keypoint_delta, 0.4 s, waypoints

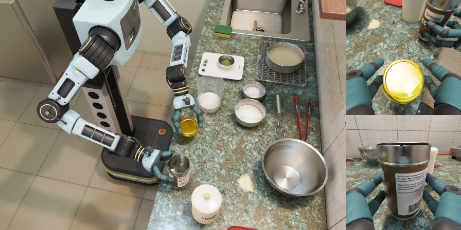R -31 1014 489, 89 12 -43, -44 0 -90, 69, tips 19 -42 131, 19 43 131, -19 42 131, -19 -41 131. L 24 990 675, 20 71 -68, -96 1 -28, 70, tips 19 43 131, 19 -43 131, -19 -47 131, -19 47 131. Camera 1093, -3 80 60, 100 4 0

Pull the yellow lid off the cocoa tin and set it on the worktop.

R481507431475501422455501471t500540491i500442476m500442476r500555476 L492565486508501497512501512t500500500i500500500m500540492r500457492
